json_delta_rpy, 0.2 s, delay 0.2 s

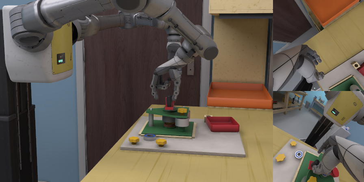R 535 -84 155, -1 -1 -100, -99 17 1, 30, tips 13 18 134, 16 82 135, 7 47 80, -11 44 71. L 544 290 189, 0 -71 -70, 0 -70 71, 34, tips 15 -26 134, 26 -76 136, 7 -75 135, -11 -43 72. Base. Camera 675 -1395 411, -18 97 -18, 98 18 0

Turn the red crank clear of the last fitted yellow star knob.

{"right": {"position": {"x": -17.6, "y": 17.0, "z": -0.3}, "rotation": {"roll": 0.2, "pitch": 0.1, "yaw": -19.3}, "grip": 0.27, "thumb": {"thumb_x": 0.3, "thumb_y": 1.6, "thumb_z": 0.0}}, "left": {"grip": 0.33}}
